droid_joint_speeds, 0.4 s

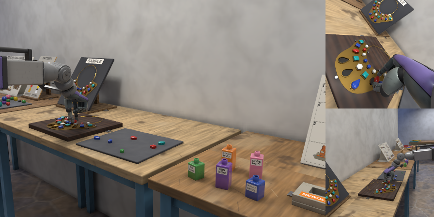R joints -3 85 117 11 -50 -19, 747 74 57, 0 -1 -100, 96 29 0, 4, tips 15 30 122, 16 63 122, 7 35 82, -9 31 74, -18 32 66. Torso joints 589. Base. Camera -114 -868 363, 84 51 -21, 52 -86 0

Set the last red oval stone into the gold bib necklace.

[0.03, -0.03, 0.010, 0.16, -0.02, -0.29, 1.00, 0.000, 0.000, 0.000, 0.000, 0.000, 0.000, 0.000, 0.000, 0.000, 0.000, 0.000, 0.000, 0.000, 0.000, 0.000, 0.000, 0.000, 0.000, 0.000]
